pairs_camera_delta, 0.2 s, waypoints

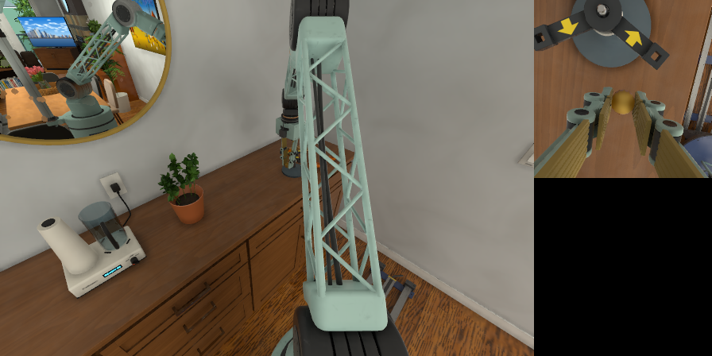R 112 -84 1181, 1 79 61, 71 43 -56, 28. Camera 778, 0 -79 -61

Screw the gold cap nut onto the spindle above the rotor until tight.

position x=+11 y=-46 z=-8 rotation rx=-0.5 ry=-7.5 rz=-5.1 grip=-28
